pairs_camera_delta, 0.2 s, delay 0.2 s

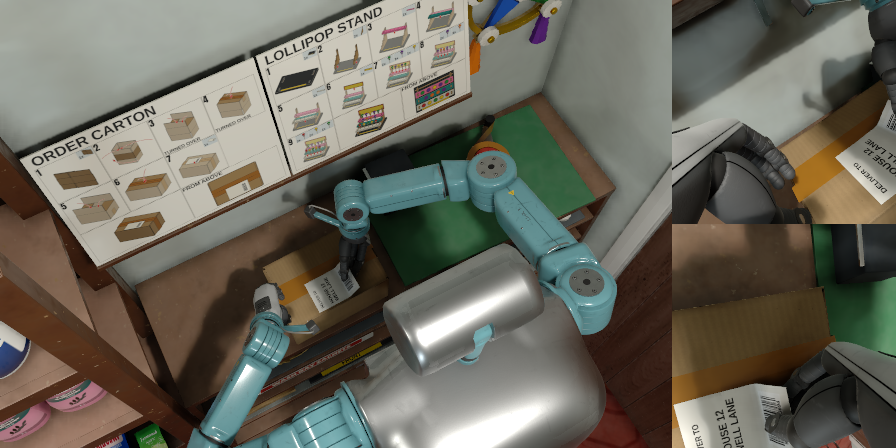R 23 112 1620, -22 93 31, 45 -18 87, 0, tips 15 41 123, 20 55 124, 4 50 125. L -115 178 1562, 24 26 94, 43 84 -34, 32, tips 15 -23 124, 21 -70 125, 4 -70 125. Base. Camera 1648, -5 -43 -90

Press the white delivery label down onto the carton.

R: position x=+0 y=-1 z=-4 rotation rx=-0.1 ry=+0.0 rz=+0.0 grip=+3 thumb thumb_x=+0 thumb_y=-4 thumb_z=+0 index index_x=+0 index_y=+3 index_z=+0 middle middle_x=+0 middle_y=+4 middle_z=+0 | L: position x=+62 y=-24 z=+30 rotation rx=+0.1 ry=-0.1 rz=+0.0 thumb thumb_x=+0 thumb_y=+1 thumb_z=+0 index index_x=+0 index_y=+0 index_z=+0 middle middle_x=+0 middle_y=+0 middle_z=+0
